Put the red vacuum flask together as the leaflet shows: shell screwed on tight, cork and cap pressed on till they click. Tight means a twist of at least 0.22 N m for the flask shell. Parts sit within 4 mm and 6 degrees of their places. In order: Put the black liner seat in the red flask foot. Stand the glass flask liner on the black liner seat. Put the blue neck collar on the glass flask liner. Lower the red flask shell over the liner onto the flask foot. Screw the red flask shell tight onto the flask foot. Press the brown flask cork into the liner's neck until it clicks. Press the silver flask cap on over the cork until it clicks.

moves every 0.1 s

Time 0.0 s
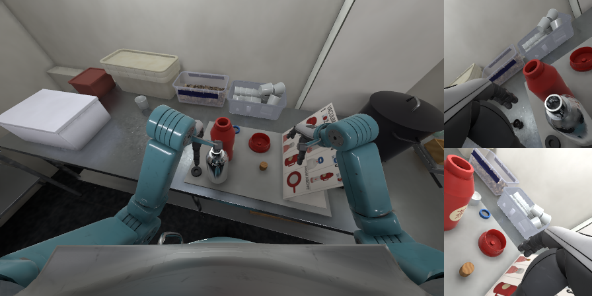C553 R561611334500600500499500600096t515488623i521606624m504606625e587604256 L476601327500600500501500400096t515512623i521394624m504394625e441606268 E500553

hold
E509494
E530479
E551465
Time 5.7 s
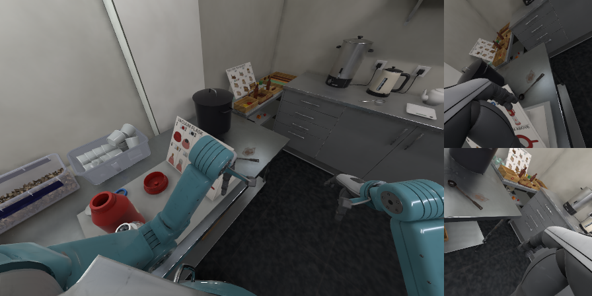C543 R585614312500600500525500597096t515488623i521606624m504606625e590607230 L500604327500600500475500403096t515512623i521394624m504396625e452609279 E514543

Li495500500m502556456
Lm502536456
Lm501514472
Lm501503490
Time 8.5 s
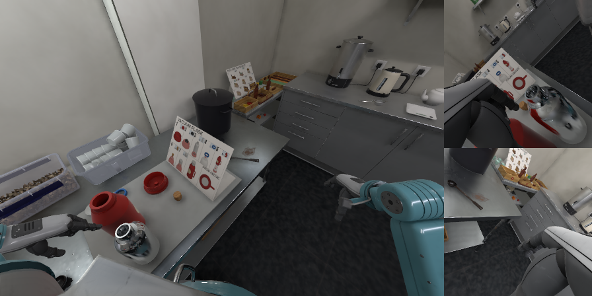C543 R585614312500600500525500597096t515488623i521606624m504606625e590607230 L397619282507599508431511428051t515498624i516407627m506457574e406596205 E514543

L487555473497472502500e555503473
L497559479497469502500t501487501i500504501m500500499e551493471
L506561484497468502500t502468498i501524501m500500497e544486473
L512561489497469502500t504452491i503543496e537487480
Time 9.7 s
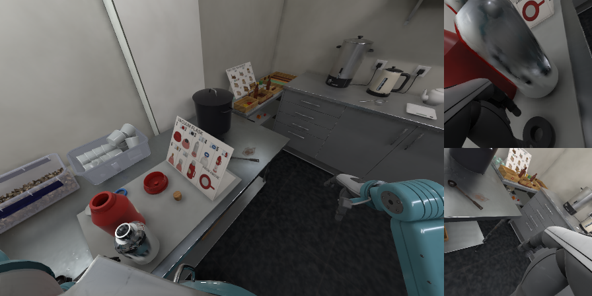C543 R585614312500600500525500597096t515488623i521606624m504606625e590607230 L401669271500600500492500400033t515486625i515419626m506456574e429592191 E514543

Li500488500
Li500493500
hold
L501506500e495499500
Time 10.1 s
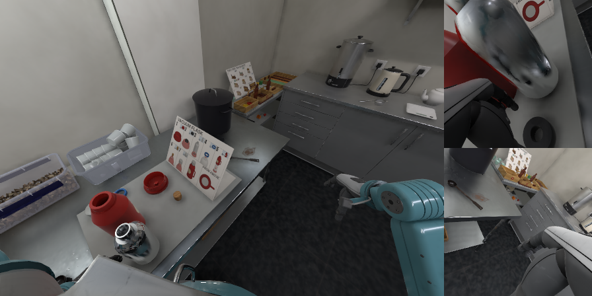C543 R585614312500600500525500597096t515488623i521606624m504606625e590607230 L401669271500600500492500400052t515499625i515408626m506456574e429592191 E514543

L501512500e488497500
L500516499e484497501
L500516500e484498502
L500513500e489499502
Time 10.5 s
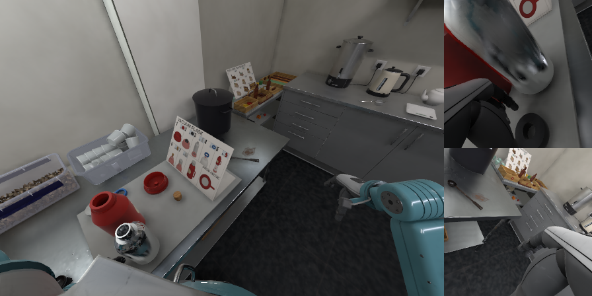C543 R585614312500600500525500597096t515488623i521606624m504606625e590607230 L401675271500600500492500400052t515499625i515407626m506456574e423591192 E514543

L500509499
L500505499
L500502500
L500501500
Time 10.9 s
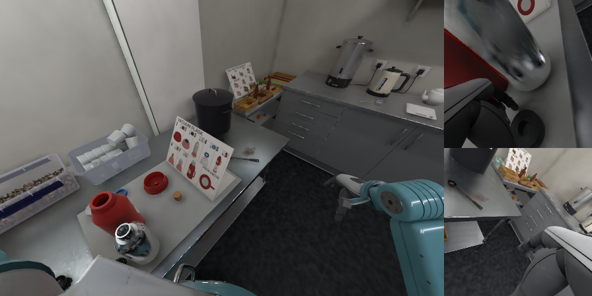C543 R585614312500600500525500597096t515488623i521606624m504606625e590607230 L401678271500600500492500400052t515499625i515407626m506456574e421591193 E514543

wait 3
Lt500496500i500503500
hold
Li500503500
Lt500497500i500503500
Lt500497500i500503500
Lt500497500i500503500
Lt500497500i500503500
Lt500497500i500503500
Lt500497500i500504500
Lt500497500
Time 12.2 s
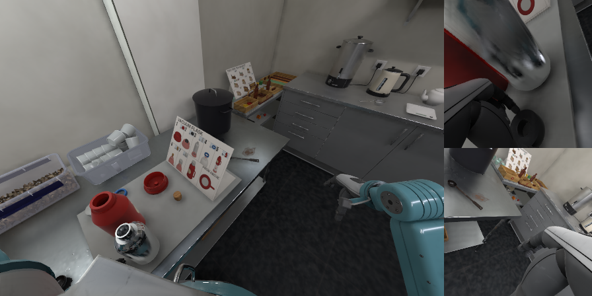C543 R585614312500600500525500597096t515488623i521606624m504606625e590607230 L401678271500600500492500400040t515491625i515416626m506456574e422592193 E514543

Lt500497500i500504500
Lt500497500i500504500
Lt500497500i500504500
Lt500497500i500505500
hold
Lt501491499i501509499m500500497
Lt501485498i502515498
Lt501484498m500500497
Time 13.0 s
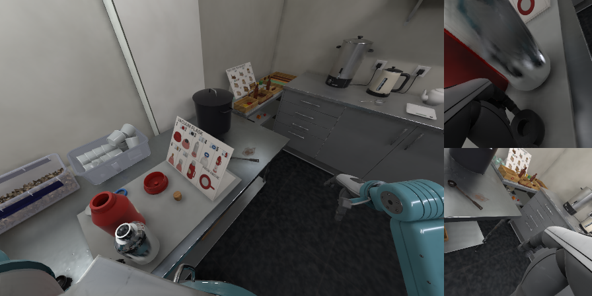C543 R585614312500600500525500597096t515488623i521606624m504606625e590607230 L401678271500600500492500400033t515487625i515421626m506456572e422592193 E514543

L500492501t501482498i502517497m500500497
L498482501501501500500m500500497
L488472505501498500500m500500497
L477465512500494500500i501517497m500500497
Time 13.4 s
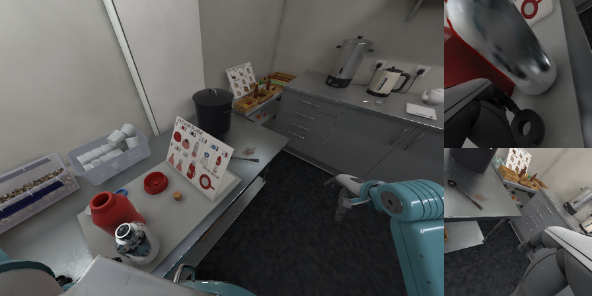C543 R585614312500600500525500597096t515488623i521606624m504606625e590607230 L399671272500600501493501400033t515487625i516422626m506456569e421589191 E514543

L469459517500489500500
L465457521500485499500m500500497
L463456525500482500500e493513514
L463457528500481500500m500500497e490518520
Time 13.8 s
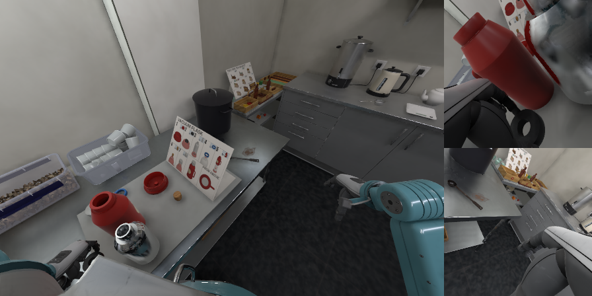C543 R585614312500600500525500597096t515488623i521606624m504606625e590607230 L385653281500600500513500401033t515487625i515422625m506456565e417591194 E514543

L465459531500481500500
L468460535500481500500
L471463540500481500500m500499499
L475466545500482500500
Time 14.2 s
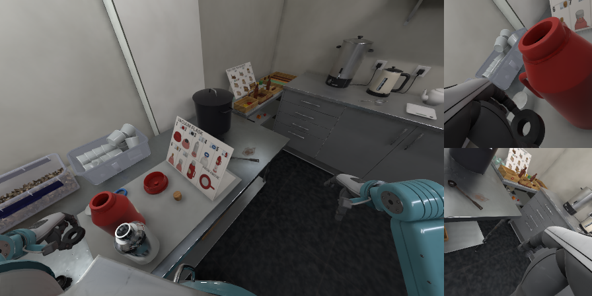C543 R585614312500600500525500597096t515488623i521606624m504606625e590607230 L371636296501600500541500409033t515487625i515422625m506456563e407599208 E514543

L482472551500483501500
L489477556500484501500
L498485560500486500500
L505493561500487500500
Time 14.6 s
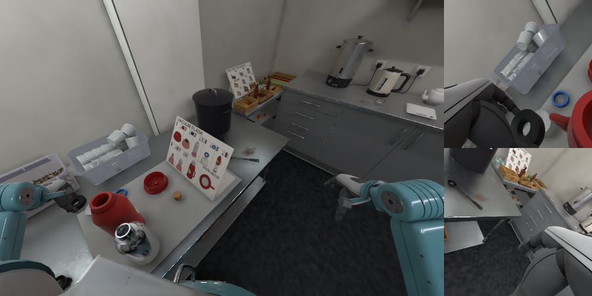C543 R585614312500600500525500597096t515488623i521606624m504606625e590607230 L365626316500600500559500419033t515487625i515422625m506455563e397604234 E514543

L513502559500487500500
L521509557500488501500
L527518553501489501500
L532524548501489500500
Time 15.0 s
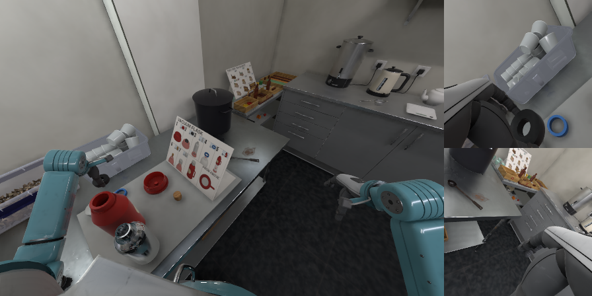C543 R585614312500600500525500597096t515488623i521606624m504606625e590607230 L372628341500600499573500432033t515487625i515422625m506455563e399606259 E514543

L536530542501489500500
L538533538501490500500
L538537534501490500500
L538539531500490500500
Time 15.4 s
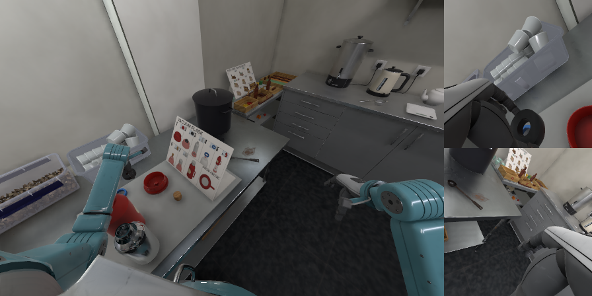C543 R585614312500600500525500597096t515488623i521606624m504606625e590607230 L389643361500600500585500447033t515487625i515422625m506455563e413608275 E514543

L537541526500491500500
L534541522501492500500
L525534514501494500500
L514525507500496500500
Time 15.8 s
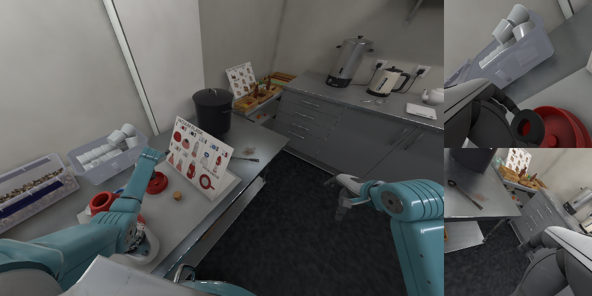C543 R585614312500600500525500597096t515488623i521606624m504606625e590607230 L402658370500600500590500457033t515487625i515422625m506455563e426606286 E514543

L505514502
hold
L500500500
L500500500
hold
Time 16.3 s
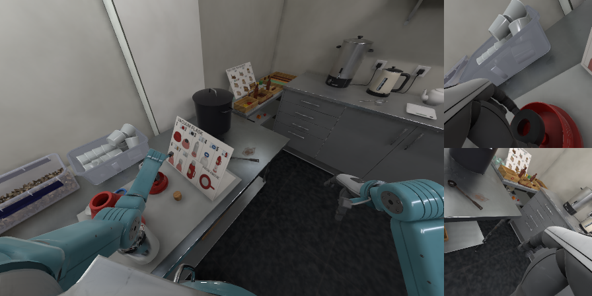C543 R585614312500600500525500597096t515488623i521606624m504606625e590607230 L404663371500600500591500459033t515487625i515422625m506455563e428605288 E514543

L499502499
L498504499
L499509499
L500514499
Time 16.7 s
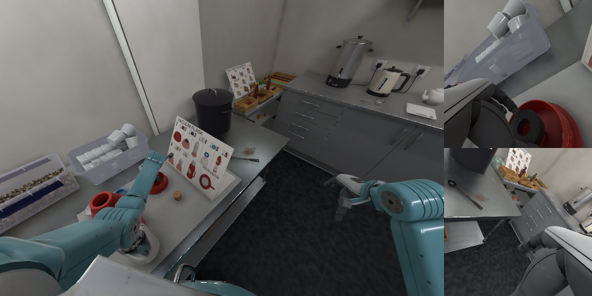C543 R585614312500600500525500597096t515488623i521606624m504606625e590607230 L404666371500600500591500459033t515487625i515422625m506455563e428605288 E514543

L500517500
L500517500
L500516500
L500516500
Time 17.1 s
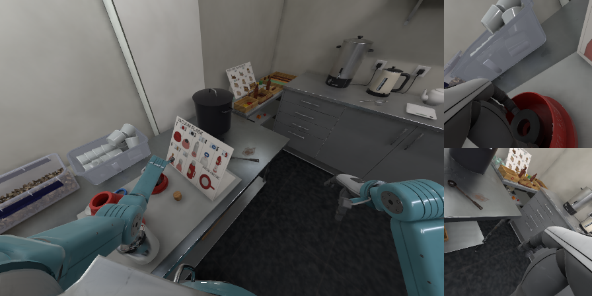C543 R585614312500600500525500597096t515488623i521606624m504606625e590607230 L404674371500600500591500459033t515487625i515422625m506455563e428604290 E514543

L500513500
L500508500
L500504500
hold
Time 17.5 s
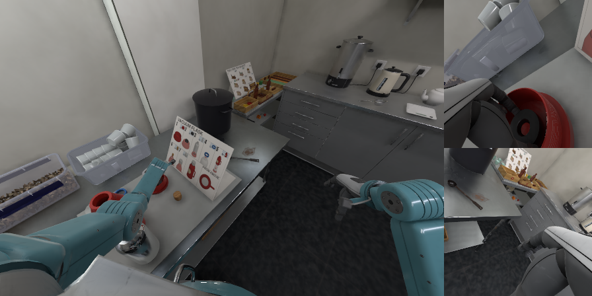C543 R585614312500600500525500597096t515488623i521606624m504606625e590607230 L404676371500600500591500459033t515487625i515422625m506455563e429602291 E514543

hold
L500500500t501485498i501514498
L500499500t501494500i501506500
L500499500t500501500i500499500
L500497500i500499500
L500492499t500502500i500498500
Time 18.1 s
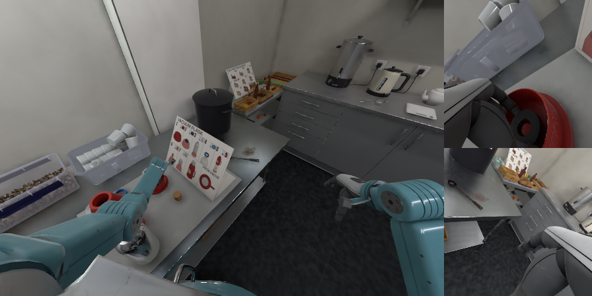C543 R585614312500600500525500597096t515488623i521606624m504606625e590607230 L404676371500600500591500459036t515489625i515420626m506455563e429603291 E514543

L500486499t500502500i500498500
L500477500
L500469500m500500501
L500473500t500499500i500499500m500501505
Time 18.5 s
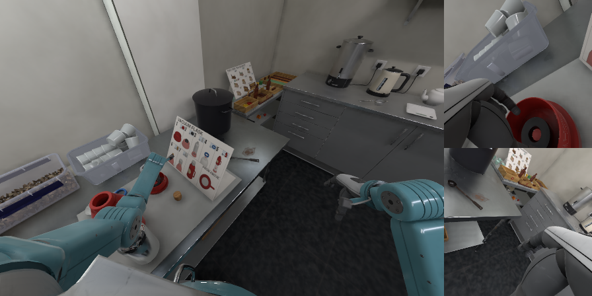C543 R585614312500600500525500597096t515488623i521606624m504606625e590607230 L404668371500600500591500459038t515490625i515418626m506455563e428605287 E514543

L500481500m500500506
L499491500m500500506
Lm500500506
L500500500m500501505
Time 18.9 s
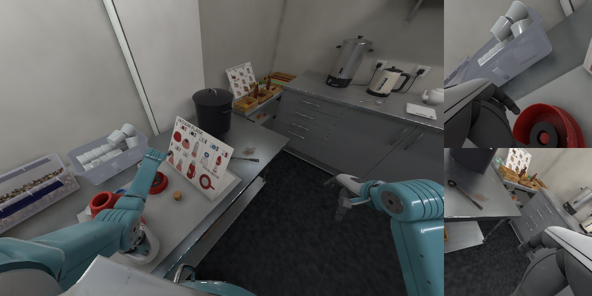C543 R585614312500600500525500597096t515488623i521606624m504606625e590607230 L403661371500600500591500459037t515489625i515418626m506456570e427605287 E514543

hold
Lm500500502
Lt500502500i501496500m500500505
Lt500509501i502489501m499499521
Lt500517500i505482500m498478542
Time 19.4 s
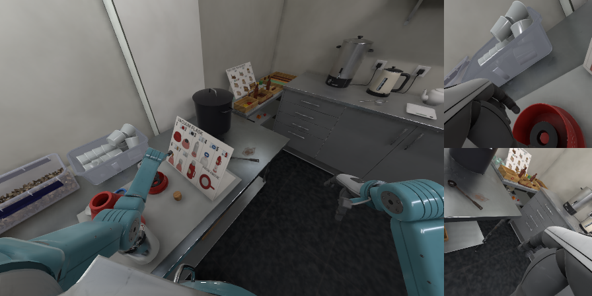C543 R585614312500600500525500597096t515488623i521606624m504606625e590607230 L404661371500600500591500459039t515490625i515416626m506457576e427605287 E514543

Lt500520498i505481498m498445545
Lm499445530
Lm500457510
Lm500480500
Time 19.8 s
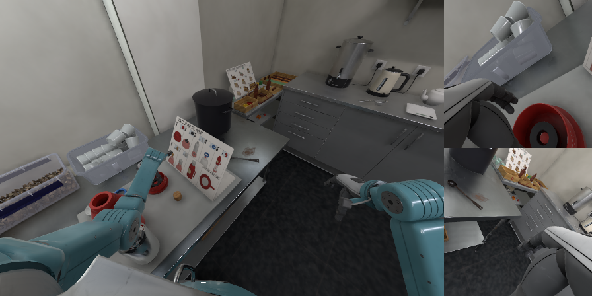C543 R585614312500600500525500597096t515488623i521606624m504606625e590607230 L404661371500600500591500459096t515511623i520395624m504402626e428605287 E514543

Li501499500
Lm500497500
hold
hold
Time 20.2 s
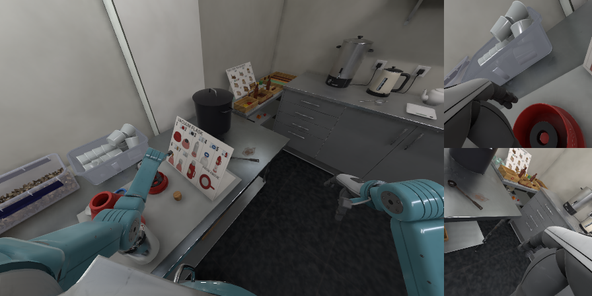C543 R585614312500600500525500597096t515488623i521606624m504606625e590607230 L404661371500600500591500459096t515512623i521394624m504394625e428605287 E514543

L497487509502495503500t500492501i500503501m500504500
L495472518503492506500t500487501i500509501m500509500
L493454524503498507500t500484501i500511501m500512500
L490441525502509506500t500487500i500513500m500512500e488487513
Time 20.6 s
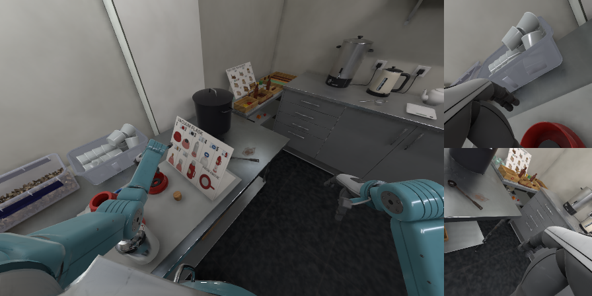C543 R585614312500600500525500597096t515488623i521606624m504606625e590607230 L401650377493600503593508464082t515500624i521403626m504402625e428601292 E514543

L489433521502520504500t500494500i500511500m500512500e478491505
L490432514502527502500t500497500i500501500m500501500e472495498
L493436504501534501500t500492500i500504500m500503500e467497491
L495440495501538501500t500498500i500502500m500502500e462497486
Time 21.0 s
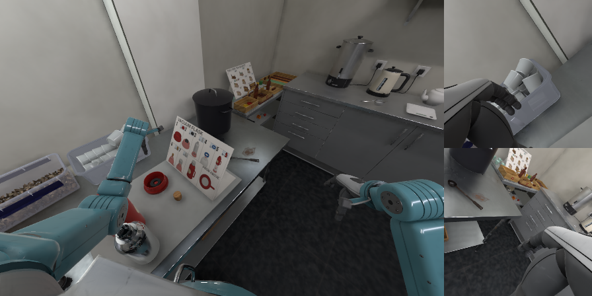C543 R585614312500600500525500597096t515488623i521606624m504606625e590607230 L397621384491599509573513432067t515492624i521410626m504409625e417599292 E514543

L498448483501540501500i500504500m500505500
L501457471500541500500t500499500i500501500m500501500
L504465460500541500500t501492500i500505500m500502500
L507472453500540500500t500499500i500501500m500501500
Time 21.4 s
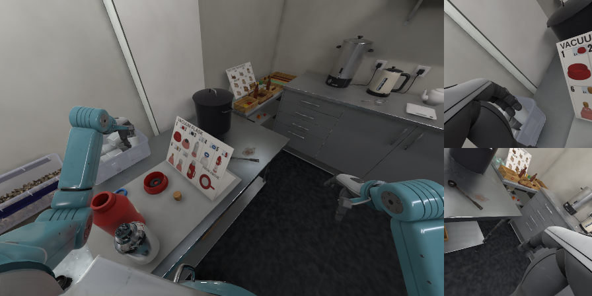C543 R585614312500600500525500597096t515488623i521606624m504606625e590607230 L397603375496599514528514405062t515490624i521413625m504413625e400597282 E514543

L510480445499540499500t500503500i500501500m500502500
L512486440497540499500
L513491436497540500500
L514496434497539500500
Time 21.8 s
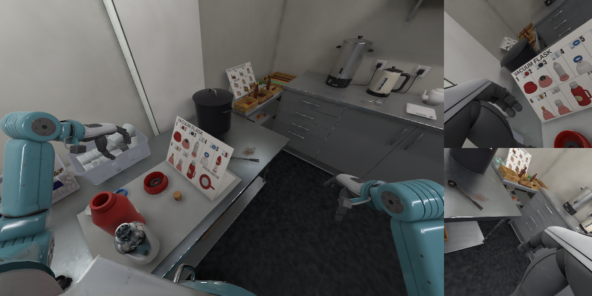C543 R585614312500600500525500597096t515488623i521606624m504606625e590607230 L403595347503599512463513408061t515491624i521415625m504415625e390597267 E514543

L516502433497539500500e484496460
L517507432497539501500e476486451
L517512433496539501500e478483450
L518518435496539502500e484483455
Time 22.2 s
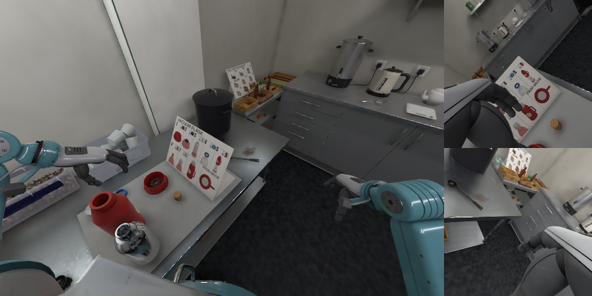C543 R585614312500600500525500597096t515488623i521606624m504606625e590607230 L411597318506600507418509444061t515491624i521415625m504415625e382593248 E514543

L519525441497540502500e488483461
L518530448497540502500e489482469
L514532461498537502500e489482483
L510531473499533502500e491487496
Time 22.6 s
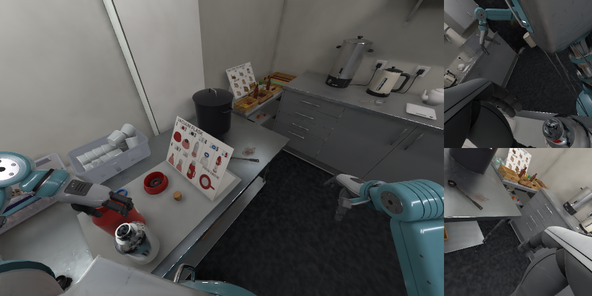C543 R585614312500600500525500597096t515488623i521606624m504606625e590607230 L418609296504600501400504499061t515491624i521415625m504415625e377586235 E514543

L506523485499524503500
L503514493499515503500
L501507497500507502500
hold
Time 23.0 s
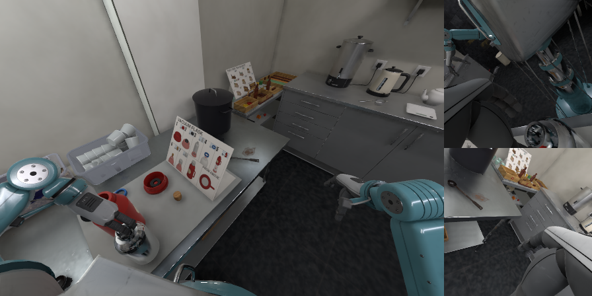C543 R585614312500600500525500597096t515488623i521606624m504606625e590607230 L420616292500600500403500524061t515491624i521415625m504415625e375584237 E514543

hold
hold
L499508501499500500500t500497500i500503500m500503500
L499517501t500495500i500505500m500505500
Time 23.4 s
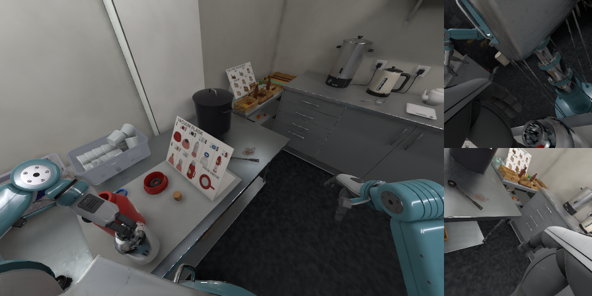C543 R585614312500600500525500597096t515488623i521606624m504606625e590607230 L420618292500600500403500525059t515490624i521416625m504416625e375584237 E514543

L499521500t500495500m500505500
L499519500t500495500i500505500m500505500
L500515500t500496500i500505500m500505500
L500510500t500496500i500505500m500505500
